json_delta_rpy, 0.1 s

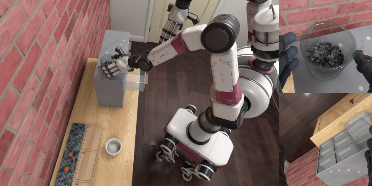R 458 48 501, 0 0 -100, 0 100 0, 126, tips 0 -75 145, 23 74 147, 0 74 147, -23 74 147. L 658 297 352, 83 18 -53, 21 -98 0, 88, tips 0 54 145, 23 -52 147, 0 -52 147, -23 -52 147. Camera 218 742 1040, 26 -49 -84, -80 -59 9

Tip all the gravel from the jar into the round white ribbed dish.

{"left": {"position": {"x": 1.2, "y": 0.5, "z": -1.7}, "rotation": {"roll": 0.4, "pitch": -1.2, "yaw": 0.0}}}
